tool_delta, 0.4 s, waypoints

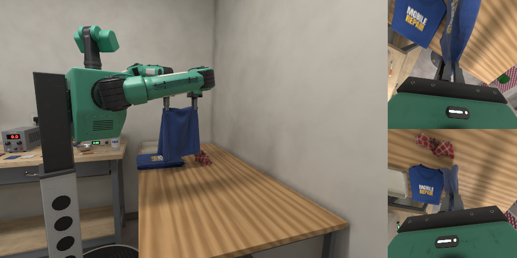R 4 48 1257, 0 100 0, 66 0 -75, 8. L -166 46 1111, 0 100 0, 66 0 -75, 7. Base. Camera 477, 0 15 99, 100 -1 0

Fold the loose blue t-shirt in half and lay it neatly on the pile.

R500500500500500500497 L500500500500500500499 B500500500
